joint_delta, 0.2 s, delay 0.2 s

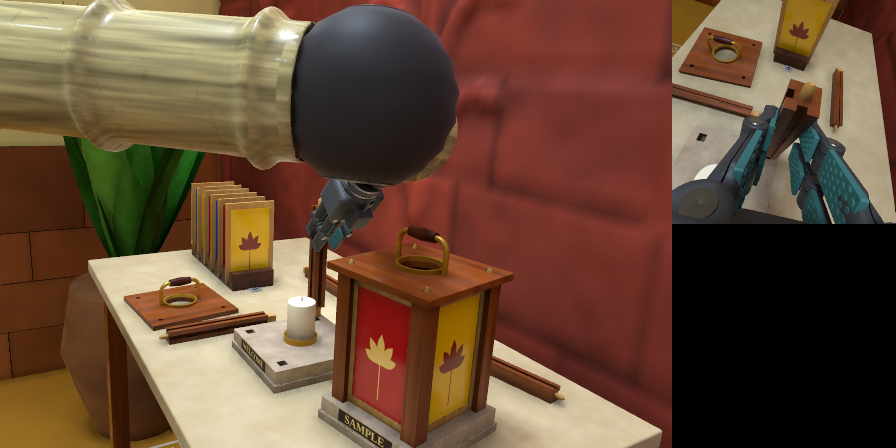R joints 89 49 80 106 119 45 -49, 726 -48 966, 0 70 -71, 100 0 1, 23. Torso joints 688. Base. Camera 223 -915 1233, 50 83 -24, 86 -51 5

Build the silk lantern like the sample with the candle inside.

R490498496497495492495477 B500500500
